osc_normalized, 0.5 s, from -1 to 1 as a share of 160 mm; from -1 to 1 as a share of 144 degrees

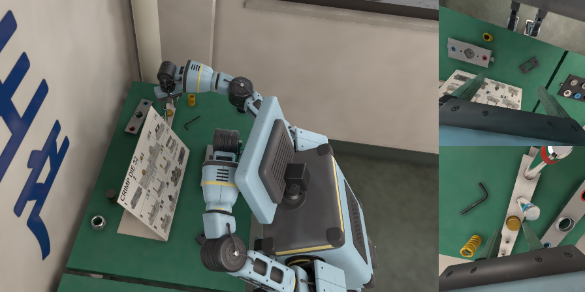R 609 -549 920, 0 0 -100, 90 43 0, 45. L 362 -54 1150, 0 0 -100, 0 100 0, 110. Base. Camera 396 617 2260, -2 -59 -81, -100 -6 6

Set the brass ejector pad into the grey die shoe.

[0.023, 0.000, -0.163, 0.000, 0.000, 0.000, 0.18, 0.000, 0.000, 0.000, 0.000, 0.000, 0.000, -1.00, 0.000, 0.000, 0.000]
